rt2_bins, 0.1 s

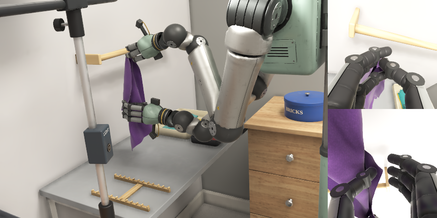R 609 116 1000, 99 4 15, -4 100 1, 17, tips 0 -18 145, 23 18 146, 0 16 147, -23 17 146. L 603 64 1195, 94 -19 -27, -12 -96 25, 0, tips 0 3 143, 23 5 143, 0 -12 149, -23 7 143. Base. Camera -246 1092 1393, 55 -78 -31, -83 -55 -9

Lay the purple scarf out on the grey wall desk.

0 128 127 128 128 128 128 239 128 129 128 128 127 128 128 127 128 128 127 128 128 128 128 128 128 128 255 128 128 128 128 128 128 128 128 128 128 128 128 128 128 128
